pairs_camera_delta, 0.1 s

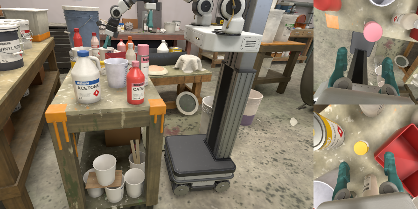R -301 -360 1136, -38 82 44, 3 -46 89, 72. L -35 -391 913, -5 88 46, -14 -47 87, 72. Camera 1190, 5 -89 -46

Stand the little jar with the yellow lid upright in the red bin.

R: position x=-28 y=+41 z=+4 rotation rx=+0.2 ry=-0.4 rz=+0.8 | L: position x=+0 y=+0 z=+0 rotation rx=-0.1 ry=+0.0 rz=+0.0
